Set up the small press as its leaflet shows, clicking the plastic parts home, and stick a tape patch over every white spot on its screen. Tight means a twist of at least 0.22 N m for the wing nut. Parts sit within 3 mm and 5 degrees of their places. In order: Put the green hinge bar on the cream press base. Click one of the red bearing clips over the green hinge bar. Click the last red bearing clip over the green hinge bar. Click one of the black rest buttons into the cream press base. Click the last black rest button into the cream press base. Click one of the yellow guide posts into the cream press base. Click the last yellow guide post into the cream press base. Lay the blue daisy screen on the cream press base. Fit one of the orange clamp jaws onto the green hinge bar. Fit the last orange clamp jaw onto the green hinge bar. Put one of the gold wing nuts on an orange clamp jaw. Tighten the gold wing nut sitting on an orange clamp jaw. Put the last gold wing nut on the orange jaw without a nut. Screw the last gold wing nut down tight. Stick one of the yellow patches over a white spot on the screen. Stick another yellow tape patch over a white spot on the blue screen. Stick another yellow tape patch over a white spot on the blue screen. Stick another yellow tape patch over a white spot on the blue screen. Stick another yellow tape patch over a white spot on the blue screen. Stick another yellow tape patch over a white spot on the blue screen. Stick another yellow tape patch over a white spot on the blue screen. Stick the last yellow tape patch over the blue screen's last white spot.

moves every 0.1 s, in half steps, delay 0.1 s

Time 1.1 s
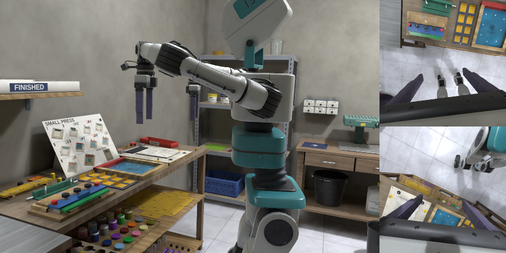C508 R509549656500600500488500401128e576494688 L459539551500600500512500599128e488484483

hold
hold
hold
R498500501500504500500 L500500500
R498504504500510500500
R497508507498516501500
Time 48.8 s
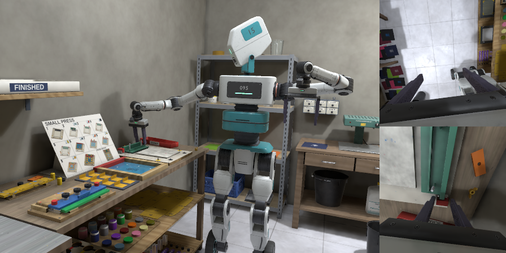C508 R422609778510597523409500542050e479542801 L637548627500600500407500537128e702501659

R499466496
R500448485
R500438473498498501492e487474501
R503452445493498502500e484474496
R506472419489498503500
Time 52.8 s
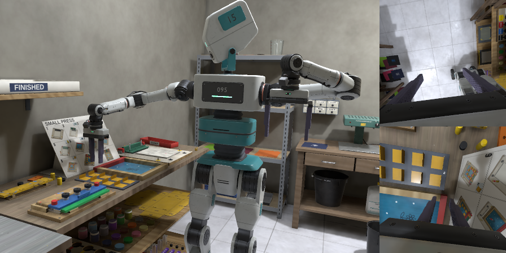C508 R383607636500600500409500541042e427530697 L588548525500600500409500542128e655501554

B535500497
B527500498
B519500499
B511500499
hold
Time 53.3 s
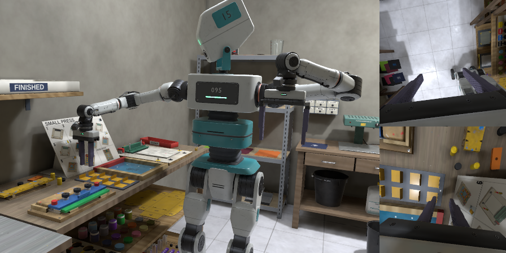C508 R377607625500600500409500542042e421530685 L581548513500600500410500543128e648501540

hold
R518500493 B500500500
R538500482
R562500473
R578500463
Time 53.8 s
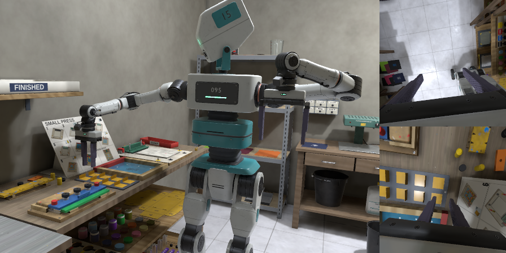C508 R385607622500600500409500542042e422531686 L581548513500600500410500543128e648501540

R574500448
R558500439
R530500448e472456464
R500500465e481480468
R487498469e491516472
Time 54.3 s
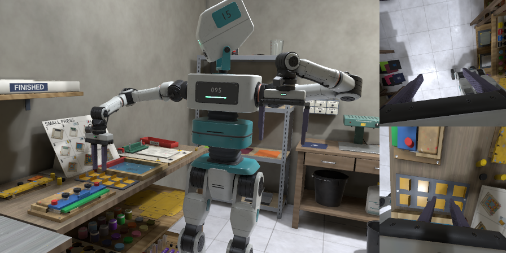C508 R397607609500600501409499542042e417525679 L581548513500600500410500543128e648501540

R486500467
R488500465
R486500463e504558464
R468500452e502558443
R445500445e497544426
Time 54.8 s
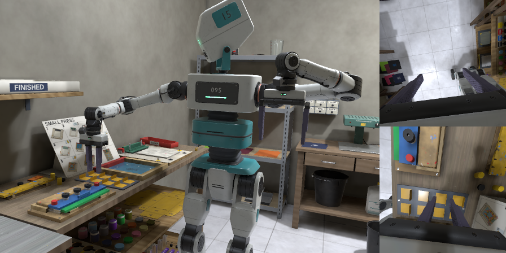C508 R392607598500600500409500542042e417539668 L581548513500600500410500543128e648501540

R426500470500498500500e494520442
R411500506500498502500e495502469
R401498533
R399498543
R411502541
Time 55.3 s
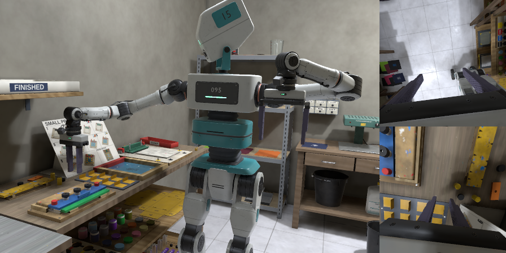C508 R370607598501600500409501541042e416541658 L581548513500600500410500543128e648501540

R431504532
R458512519
R480518509
R491514504
hold
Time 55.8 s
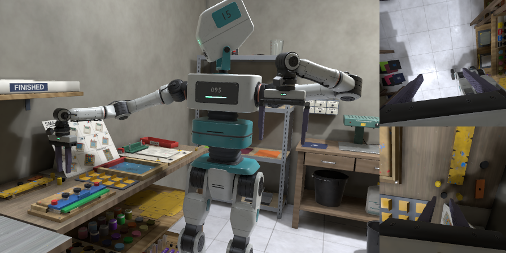C508 R357610604500600500409500541042e415540652 L581548513500600500410500543128e648501540

hold
hold
R496510497
R495522493
R496530491
R494532491
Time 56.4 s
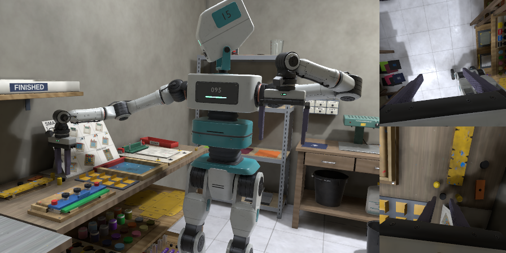C508 R357613604500600500409500541042e415541650 L581548513500600500410500543128e648501540

R495524493
R498514498500500500460
R500508500500500500460
R500506500500500502460
R500502500500500502462
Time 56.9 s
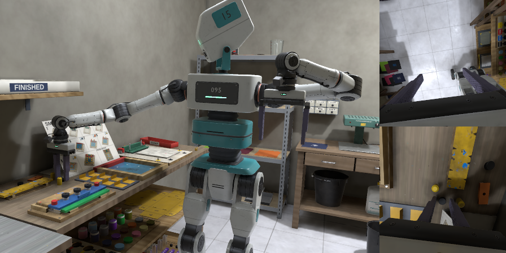C508 R356618602500600500409500541027e416543647 L581548513500600500410500543128e648501540

R500500500500500500500
hold
hold
hold
hold
R509488497
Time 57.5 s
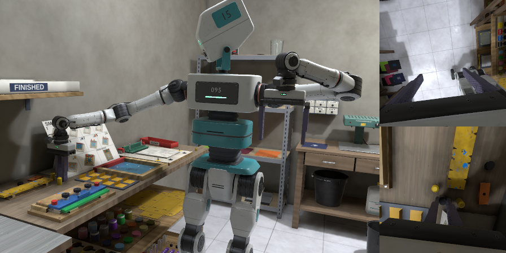C508 R356618602500600500409500541023e416543647 L581548513500600500410500543128e648501540

R521474494
R551472485500502500500
R580476476
R601478471500502498500e508506546
R609476469
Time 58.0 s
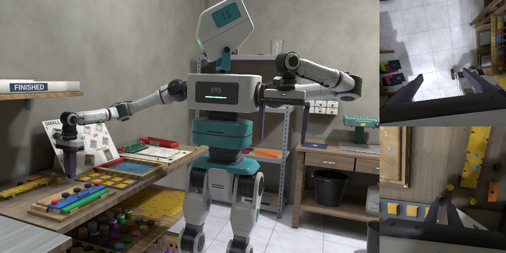C508 R369612598499600500409499542023e416542656 L581548513500600500410500543128e648501540

R607478469500504498500
R594480472
R567486480
R541492487
R519498493
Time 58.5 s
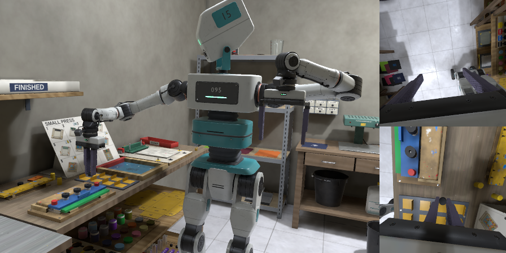C508 R394607591499600500410499544023e417543662 L581548513500600500410500543128e648501540

R506500499500502498500
R500500500
hold
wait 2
B499500500
B494500500
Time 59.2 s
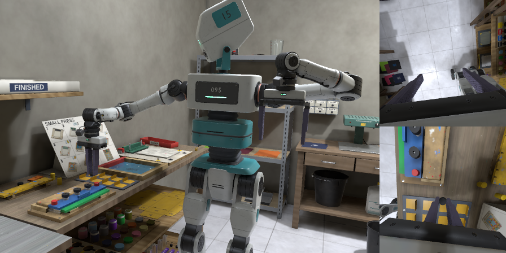C508 R395607591500600500411500545023e418543662 L581548513500600500410500543128e648501541

B488500501
B481500501
B475500501
B469500501
B464500501
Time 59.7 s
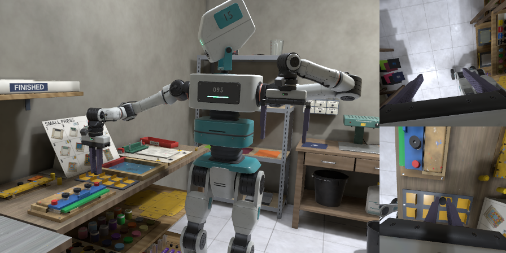C508 R399607599500600500410500544023e422543672 L586548522500600500409500542128e653501551

B458500501
B453500502
B449500502
B445500502
B441500503
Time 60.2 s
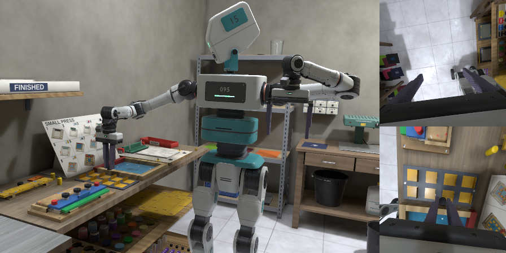C508 R409607619500600500410500544023e431543690 L596548542500600500409500542128e663501570

B438500503
B435500502
B432499502
B431499503
B430500503
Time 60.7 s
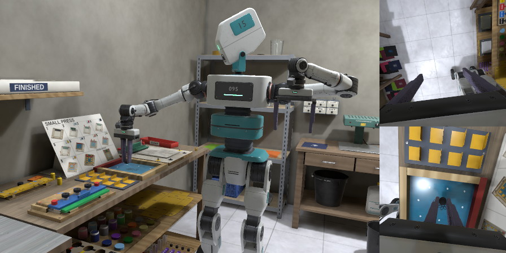C508 R426607653500600500410500543023e448543728 L613548579500600500409500541128e682501611

B429500503
B429500503
B430500503
B432500502
B433500502
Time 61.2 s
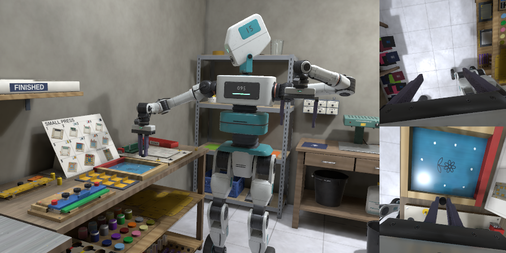C508 R442607687500600500409500542023e464543763 L631548615500600500408500540128e699501648

B435500503
B438500503
B441500502
B445500502
B450500502
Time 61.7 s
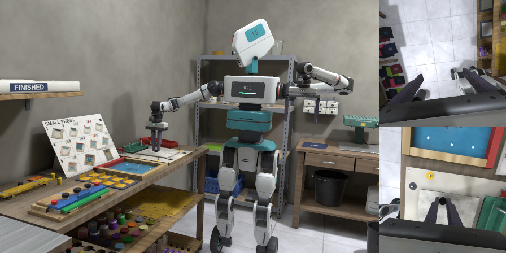C508 R457607718500600500409500541023e478543793 L646548648500600500408500539128e713501681

B454500502
B459500502
B464499501
B470499501
B476500501
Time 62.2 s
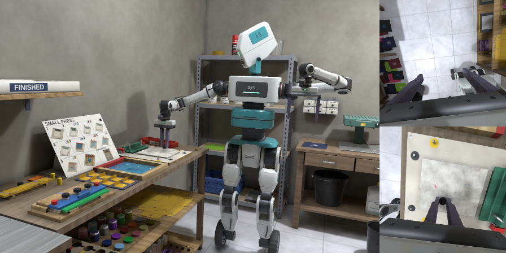C508 R466607739500600500409500541023e486543813 L656548670500600500408500538128e722501702

B482501501
B488500500
hold
hold
hold
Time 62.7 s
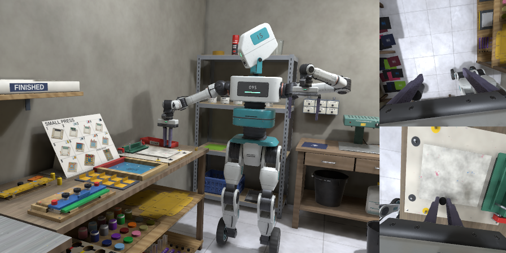C508 R469607745500600500409500540023e488543818 L659548677500600500408500538128e724501707

hold
hold
hold
hold
hold
R507488497
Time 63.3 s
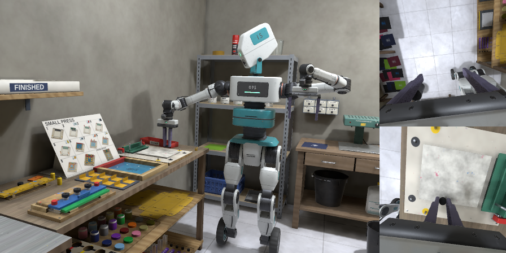C508 R469607745500600500409500540023e488543818 L658548676500600500408500538128e724501707

R517480496
R541484491
R566494482
R585502479
R594502476
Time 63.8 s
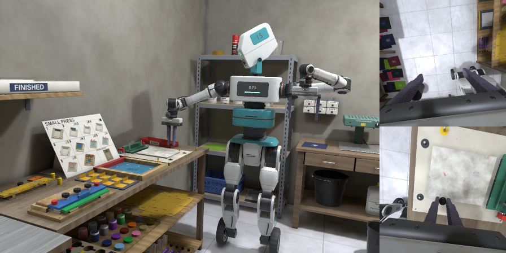C508 R478604743500600500409499540023e488544817 L659548676500600500408500538128e724501707

R583508480500502498500
R561514483
R535522492
R513524497
R502516498
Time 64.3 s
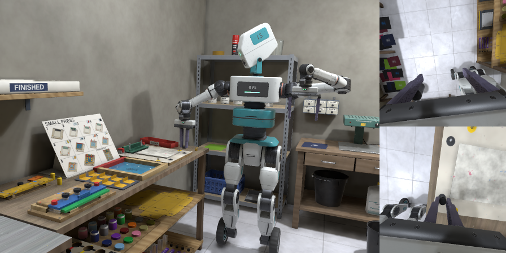C508 R497608738500600501409500541023e491551812 L659548676500600500408500538128e724501707

hold
hold
hold
hold
R500508502498500502500
R500516502
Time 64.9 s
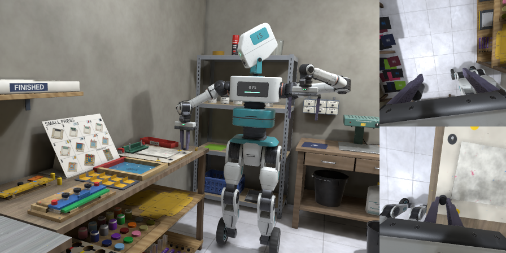C508 R497610738500600500409500541023e491551813 L659548676500600500408500538128e724501707

R500516500
R500516500
R500514500
R500512500
R500508500
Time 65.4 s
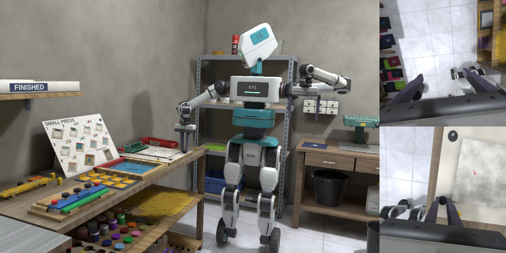C508 R497613738500600499409500541023e492552813 L659548676500600500408500538128e724501707

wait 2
R500512500
R500518500
R500524500
R500530502
hold
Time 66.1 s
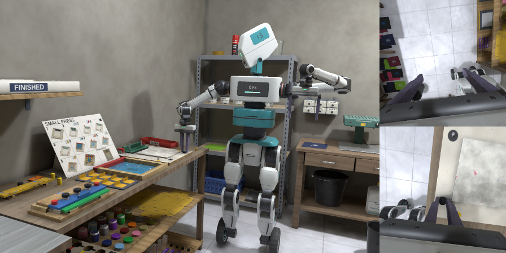C508 R497614738499600499409500541023e492552813 L659548677500600500408500538128e724501707

R500526502
R500518502e506510501
R500508502
R500502502
R500498500
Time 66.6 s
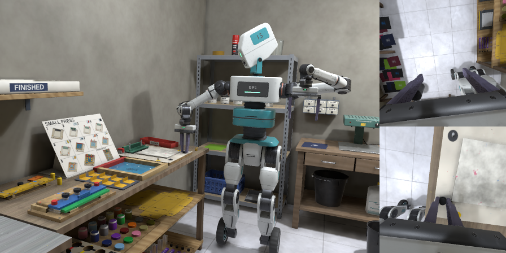C508 R497614738500600499409500541023e492553813 L659548676500600500408500538128e724501707

R500496500
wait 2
R500498500500500500513
R500500500
hold
R500498500
R500494500
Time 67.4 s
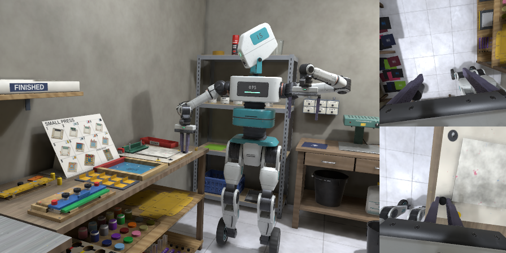C508 R497614738500600499409500541029e492553813 L658548676500600500408500538128e724501707

R496490501
R489480502500502502500
R479474503499508504507
R458480505497516503500
R433486505495526505500
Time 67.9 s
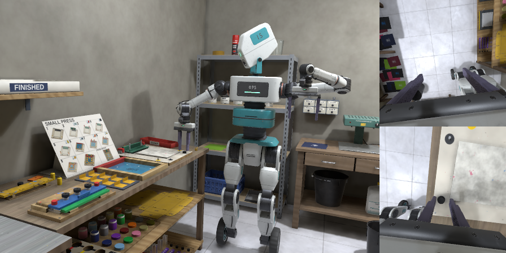C508 R494609738499600498411499545042e491550814 L659548676500600500408500538128e724501707

R410486506492536506500
R398486507490540508500
R404486507490538508500
R421488504492532506500e498494508
R444492503495522505500
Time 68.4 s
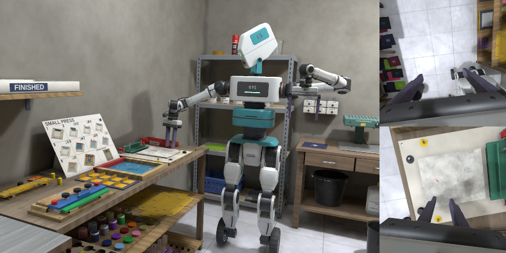C508 R469605740491599492431500572042e489545819 L658548676500600500408500538128e724501707

R467496503497514503500
R483498502
hold
hold
hold
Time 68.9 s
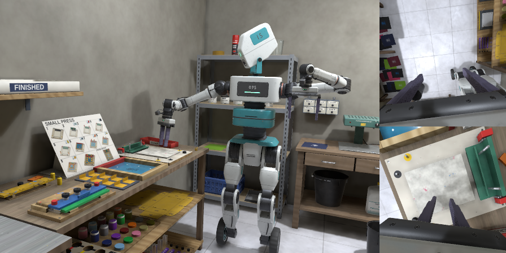C508 R462605741489599491438500578042e489545819 L659548676500600500408500538128e724501707

hold
hold
R500500498
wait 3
B501500500
B505500500
B510500500
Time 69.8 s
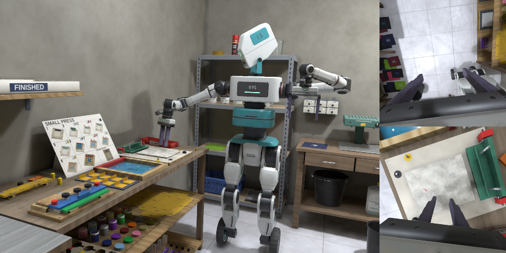C508 R462604740489599491438500578042e488545818 L658548676500600500408500538128e724501706

B515500500
B519500499
B524500499
B529500499
B533500499
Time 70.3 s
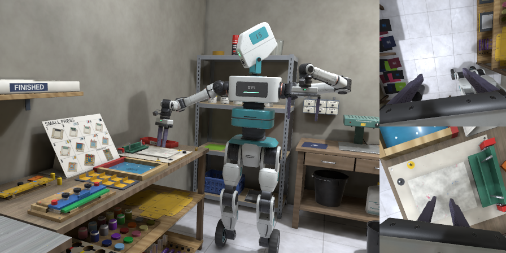C508 R458604731489599491438500578042e484545807 L654548666500600500408500539128e719501695

B538500499
B542500499
B546500499
B549500499
B553500499
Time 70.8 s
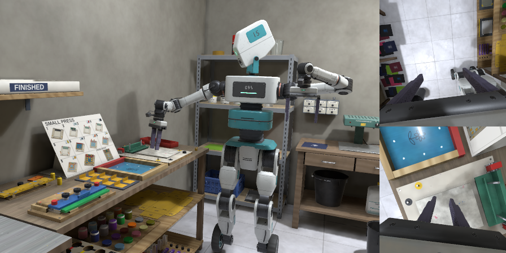C508 R449605710489599491438500578042e475545786 L645548645500600500408500539128e709501672

B556500499
B559500499
B562500499
B564500498
B566500498
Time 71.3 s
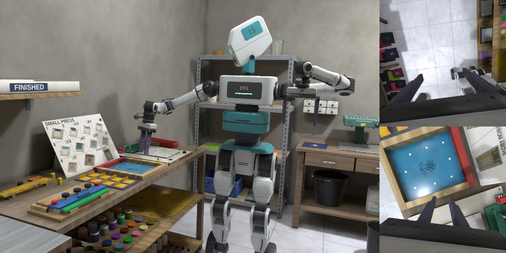C508 R436604680488599491438500579042e462545755 L631548614500600500408500539128e696501641

B568500499
B570500499
B571500498
B572500498
B572499498
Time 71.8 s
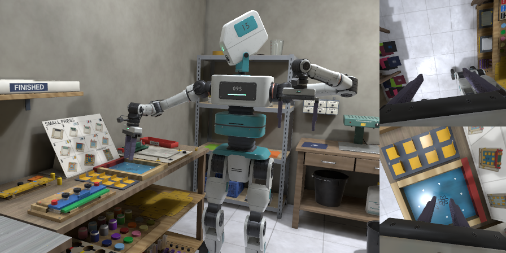C508 R420605645488599491439500579042e446545720 L615548578500600500408500540128e679501604

B572499498
B572500498
B572500499
B571500499
B570500498
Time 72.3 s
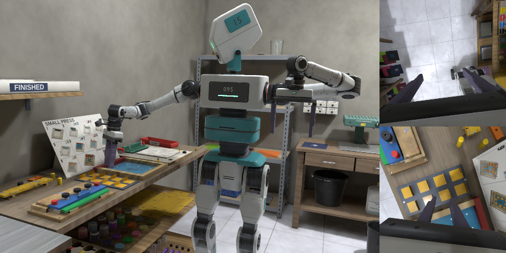C508 R403605609488599491439500580042e430545684 L598548541500600500409500540128e662501566

B569500498
B567500499
B564500499
B561500498
B559500498
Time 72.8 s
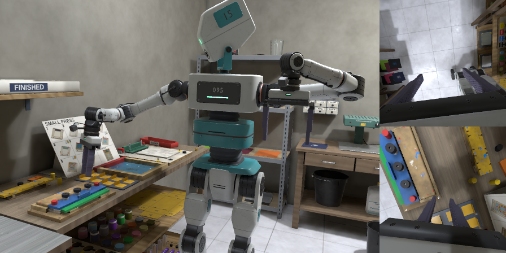C508 R389605579488599492440500580042e418545657 L583548509500600500409500541128e650501538

B556500499
B553500499
B550500499
B546500499
B541500499
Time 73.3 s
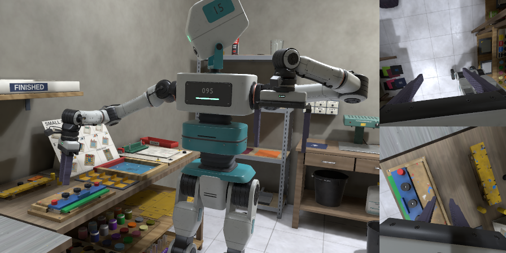C508 R375605549488599492440500580042e403545625 L569548479500600500409500542128e634501505

B537500499
B533500499
B529500499
B524500500
B519500500
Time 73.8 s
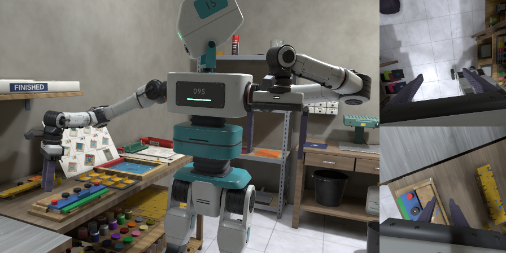C508 R367605533488599492441500580042e396545609 L560548461500600500409500542128e627501488

B515500500
B510500500
B505500500
hold
hold
